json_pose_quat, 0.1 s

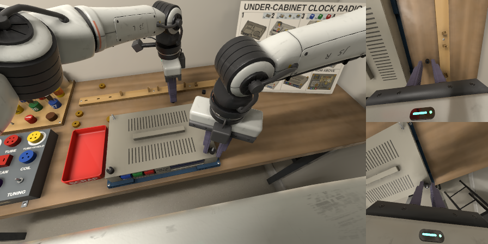R 306 -123 74, 0 0 -100, -48 -88 0, 24. L 561 -46 38, 0 0 -100, 100 3 0, 30. Base. Head -10 55. Camera 141 -12 464, 56 -10 -82, -17 -99 0
{"right": {"position": [0.306, -0.123, 0.074], "rotation": [0.001, 0.969, -0.245, 0.001], "gripper": 0.024}, "left": {"position": [0.561, -0.046, 0.038], "rotation": [0.001, -0.698, -0.716, 0.002], "gripper": 0.030}, "base": [0.000, 0.000, 0.000], "head": [-0.173, 0.961]}

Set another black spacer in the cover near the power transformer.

{"right": {"rotation": [0.000, 0.969, -0.245, 0.001]}, "left": {"position": [0.562, -0.046, 0.036], "rotation": [-0.001, -0.698, -0.716, 0.000]}}
